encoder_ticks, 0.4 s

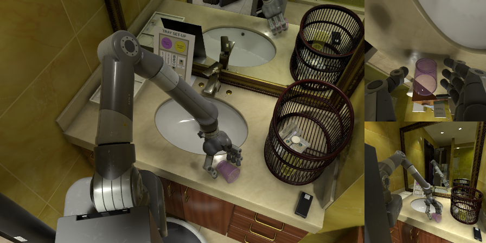R joints 2 62 -45 121 32 29 -19, 271 -358 42, -37 -23 -90, 53 -85 0, 84, tips 0 -54 176, 30 53 178, 0 53 178, -30 53 178. Torso joints 870. Base. Camera -277 -169 1184, 57 -3 -82, -12 -99 -5
2075,2752,1538,3423,2410,2373,1828,84,0,-54,176,30,53,178,0,53,178,-30,53,178,870,0,0,2048

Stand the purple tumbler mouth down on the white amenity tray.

2013,2808,1507,3402,2371,2413,1896,84,0,-54,176,30,53,178,0,53,178,-30,52,178,870,0,0,2048
